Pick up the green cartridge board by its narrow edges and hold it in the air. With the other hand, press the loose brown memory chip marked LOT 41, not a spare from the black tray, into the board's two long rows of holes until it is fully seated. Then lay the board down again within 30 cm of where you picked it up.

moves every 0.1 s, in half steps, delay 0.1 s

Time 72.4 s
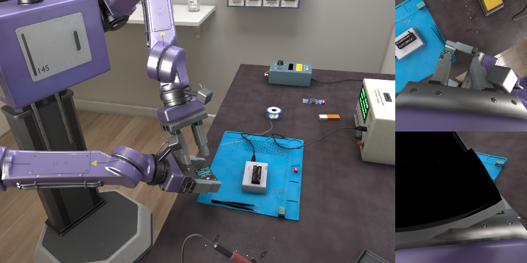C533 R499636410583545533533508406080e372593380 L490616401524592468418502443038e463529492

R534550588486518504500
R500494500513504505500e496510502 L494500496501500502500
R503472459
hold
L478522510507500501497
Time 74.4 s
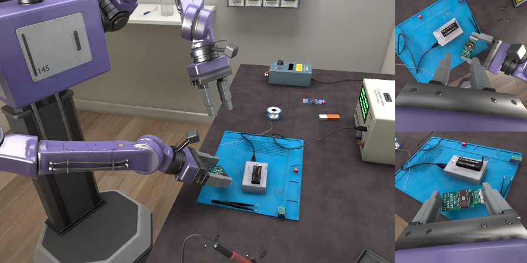C533 R508645422582552526531499405080e385594388 L508605436523592467416501445038e472516526

hold
R500500500
hold
hold
R500504500501500497500
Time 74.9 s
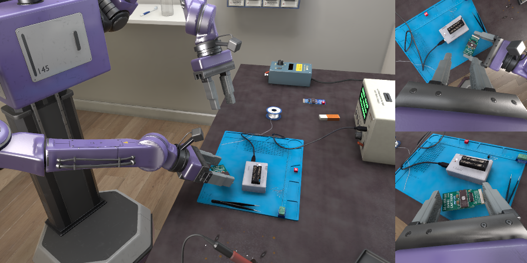C533 R508646423581553526530500405080e386593389 L509604439523592468416502445038e472516527

R502510499502502495500
R504518498503504492500
R504522498503504492500
R503520496503504492500
R502518499
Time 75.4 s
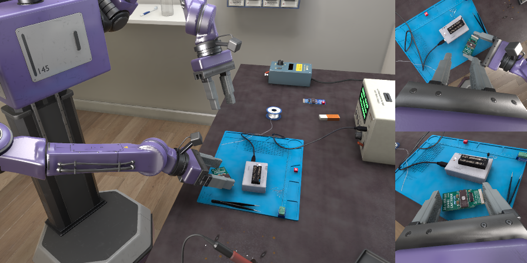C533 R509649423584549525529500404080e385598391 L509604439523592468417502445038e472516527

R500514500501502497500
R500510500
hold
hold
hold
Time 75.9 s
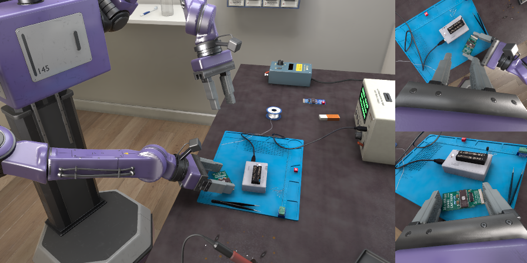C533 R509651423585547524528500404080e385599392 L509605439523592468417502445038e472516527

R500500500500500500510
R500500500500500500507
hold
hold
R498498501
R496492500
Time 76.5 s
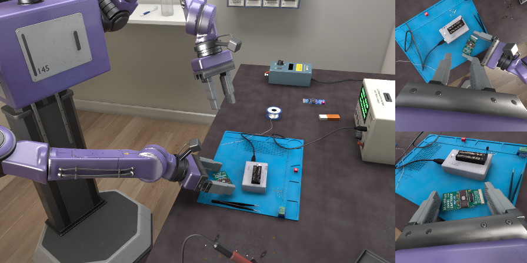C533 R509651423585547524528500404087e385599392 L509605439523592468417502445038e472516527

R490486498
R480474494
R467462491
R451450485
R439444482 L498500501
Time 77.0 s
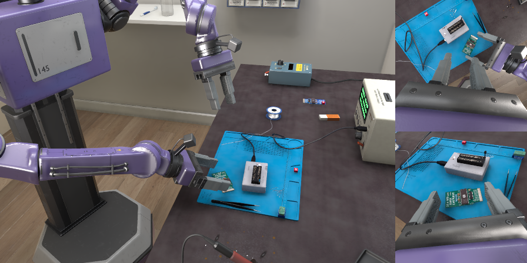C533 R504645421585547524527500404087e378599387 L509605439523592468417502445038e472516527

R440450484
R449458486
R471474494
R488488497
hold
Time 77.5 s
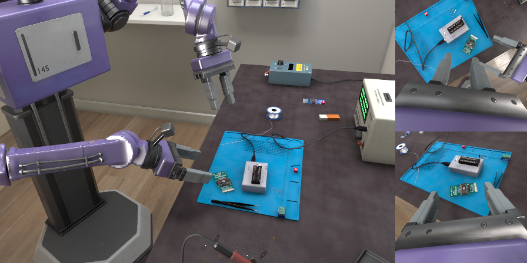C533 R494637419585547524527500404087e369596381 L508605439523592468417502445038e472516527

hold
hold
hold
hold
hold
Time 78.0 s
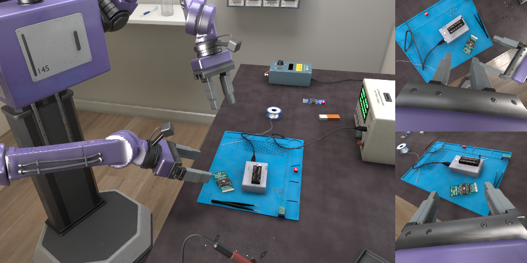C533 R494637419585547524528500404087e369596381 L508605439523592468417502445038e472515527

hold
hold
hold
hold
hold
